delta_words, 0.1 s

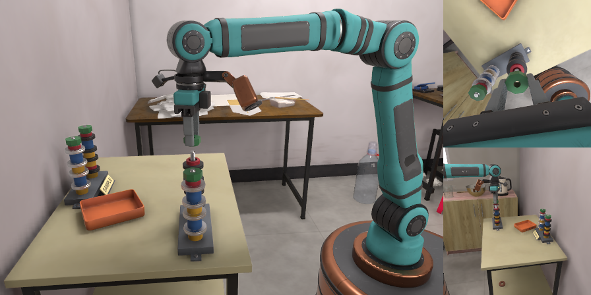R -73 263 766, 0 100 0, 18 0 98, 38. Camera 489, 0 35 94, 100 1 0

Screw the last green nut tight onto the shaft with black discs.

R down 17 close 10
